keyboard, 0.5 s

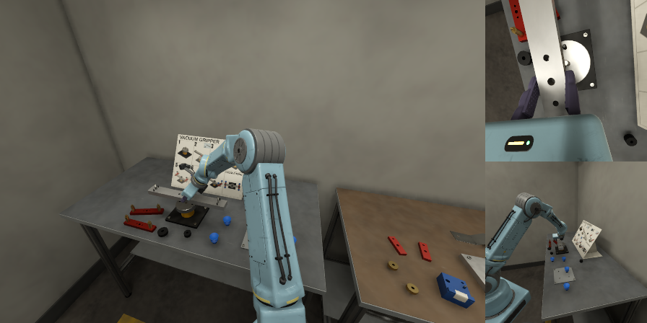R -233 526 641, -57 80 17, 28 0 96, 40. Base. Camera 663, 0 50 87, 100 0 0

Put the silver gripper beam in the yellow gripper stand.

> a14 f5 w24 q1 x10
